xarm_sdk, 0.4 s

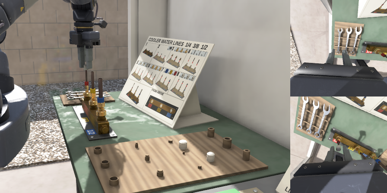R 380 274 955, 0 0 -100, 54 -84 0, 28. L 409 492 949, -1 0 -100, 0 -100 0, 24. Base. Camera 195 -843 1131, 34 91 -26, 94 -35 1
right.set_servo_cartesian([379.9, 274.4, 954.9, 180.0, 0.0, 32.5])
right.set_gripper_position(213)
left.set_servo_cartesian([409.2, 492.3, 949.1, 179.9, 0.3, -0.2])
left.set_gripper_position(186)
base.move(0.0, 0.0, 0.0)

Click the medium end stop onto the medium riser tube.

right.set_servo_cartesian([394.2, 234.0, 996.3, 180.0, 0.0, 32.0])
right.set_gripper_position(236)
left.set_servo_cartesian([409.2, 492.4, 949.1, 180.0, 0.4, -0.2])
base.move(0.0, -0.1, 0.0)
